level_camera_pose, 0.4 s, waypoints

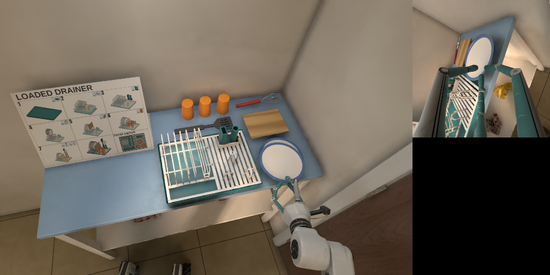R 326 821 337, 12 51 85, -7 86 -51, 18, tips 0 -16 200, 13 8 199, -14 8 199. Base. Camera 899, 4 84 54, 100 -5 0
R582705334512551585493586449018t500500500i500500500m500500500 B500500500

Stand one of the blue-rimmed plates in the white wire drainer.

R581711331513542590494591458018m501500500
